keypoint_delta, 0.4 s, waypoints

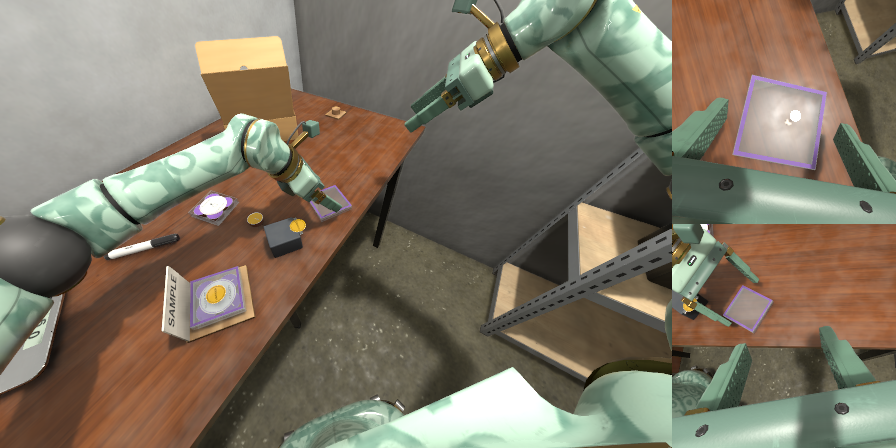R 153 209 428, -60 76 22, 34 0 94, 66. L -27 377 392, 51 81 29, 49 0 -87, 101. Base. Camera 425, 0 79 61, 100 0 0

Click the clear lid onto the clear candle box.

R500500500 L509526504499499498500499499 B500500500
